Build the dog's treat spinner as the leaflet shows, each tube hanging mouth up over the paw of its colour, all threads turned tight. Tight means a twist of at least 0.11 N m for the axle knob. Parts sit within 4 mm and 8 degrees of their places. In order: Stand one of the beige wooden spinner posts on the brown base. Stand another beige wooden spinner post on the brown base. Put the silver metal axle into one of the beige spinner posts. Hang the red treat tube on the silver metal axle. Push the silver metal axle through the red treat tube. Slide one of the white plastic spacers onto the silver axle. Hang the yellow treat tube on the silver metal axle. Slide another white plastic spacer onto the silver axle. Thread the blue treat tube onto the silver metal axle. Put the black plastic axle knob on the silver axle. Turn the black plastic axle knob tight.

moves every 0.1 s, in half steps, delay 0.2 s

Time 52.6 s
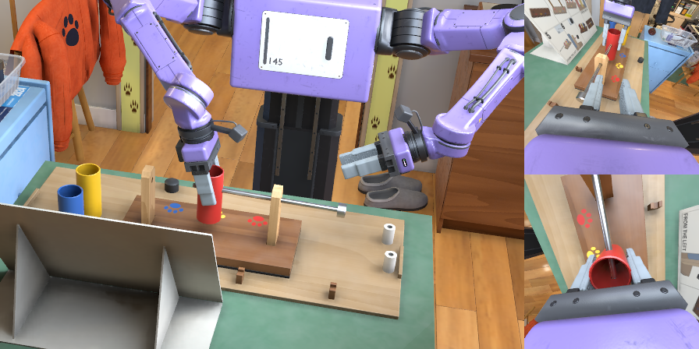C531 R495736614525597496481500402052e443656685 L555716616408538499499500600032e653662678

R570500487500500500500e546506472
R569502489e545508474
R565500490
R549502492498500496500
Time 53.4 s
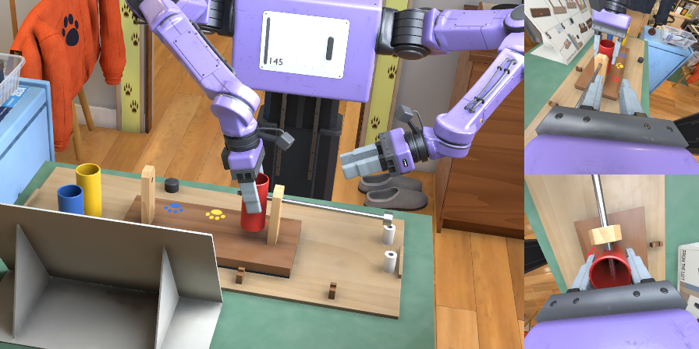C531 R516736610527596495481501402052e454658678 L555716616408538499499500600032e653662678

R503504500498500487500
hold
R503502500500500497522
hold
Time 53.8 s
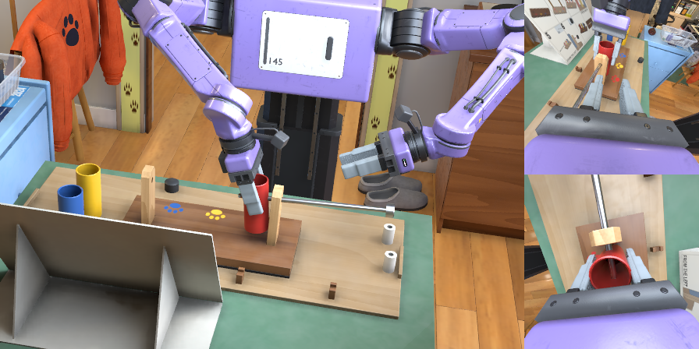C531 R516737610535593494481501402052e451660679 L555716616408538499499500600032e653662678

hold
hold
hold
hold
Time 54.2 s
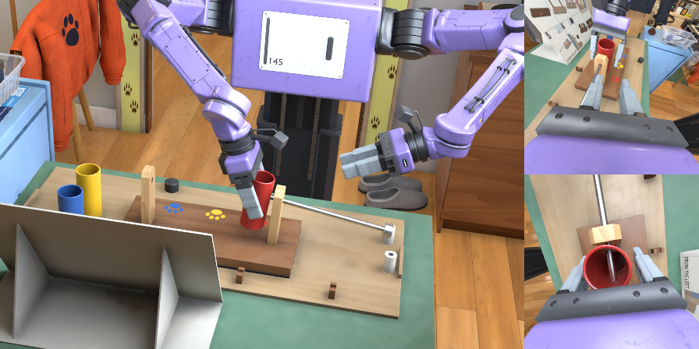C531 R516737610535593494481501402074e451660679 L555716616408538499499500600032e653662678

L517508491500504503518
L539518479502508504500
L567532462502510507500
L587544450502514510500
L599556443502514513500
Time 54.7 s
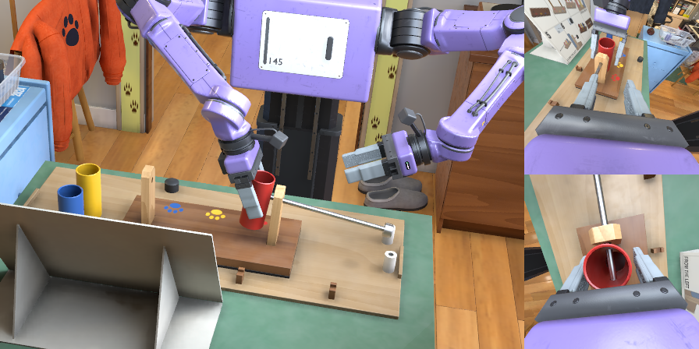C531 R516737610536593494481501402074e451660679 L559718614407537502502500600050e653665676

L602560440502516513500
L599566443502514513500
L589566447500514511500
L567560462500510508500
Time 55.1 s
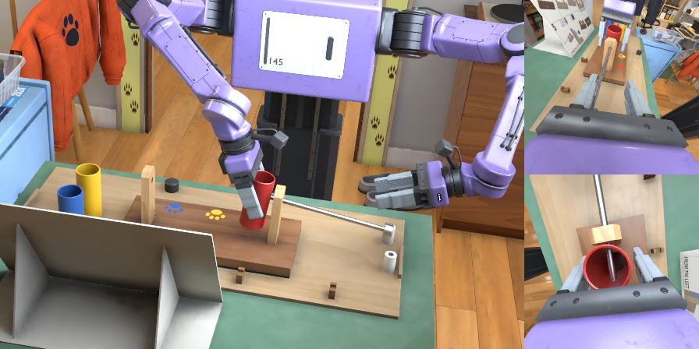C531 R516737610535593494481501402074e451660679 L576727604405530511511499599050e649676669

L543548475500506506500
L521528487
L507512496499502501500
hold
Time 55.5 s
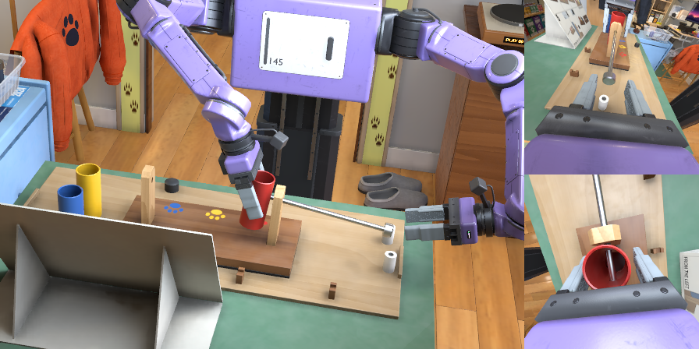C531 R516737609535593494481501402074e451660679 L588737597405525517517500599050e642686663

L500500500500500500500
hold
hold
L484506502
L469512504501500501500
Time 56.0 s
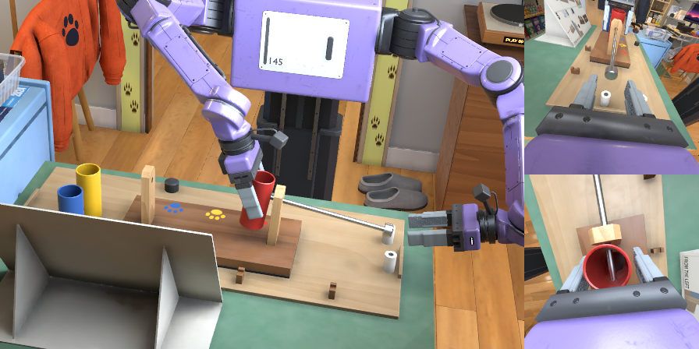C531 R516737610535593494481501402074e451660679 L589738597405524517517500598050e642687662

L459514505
L459514505
L465510505
L470508505499500501500
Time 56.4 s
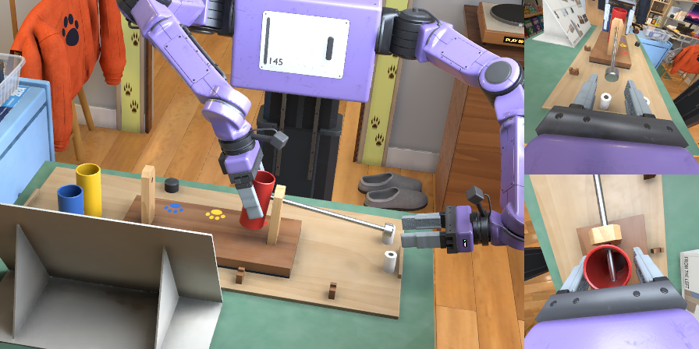C531 R516737610535593494481501402074e451660679 L583740597404524517518499598050e640687661

L482504505
hold
hold
hold
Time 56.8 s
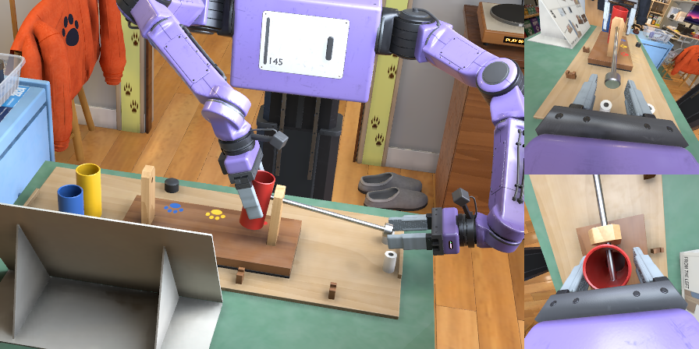C531 R516737610535593494481501402074e451660679 L579742598404523517518500598050e640687661

L500498500500500500470
hold
hold
hold
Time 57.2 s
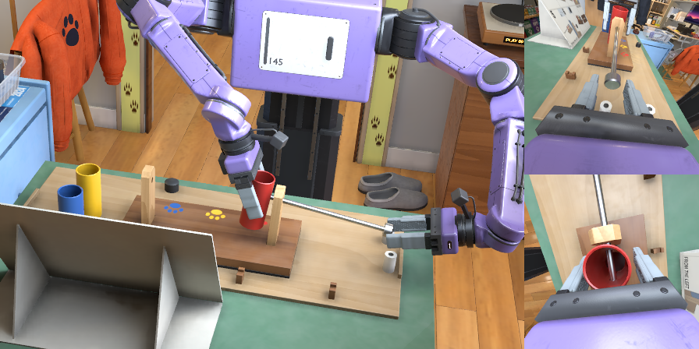C531 R516737610535593494481501402074e451660679 L579741598404523517518500598027e640687661

hold
L500492500498500496492
L500484500500500492500
L501478501500500489500
L501476501498500487500
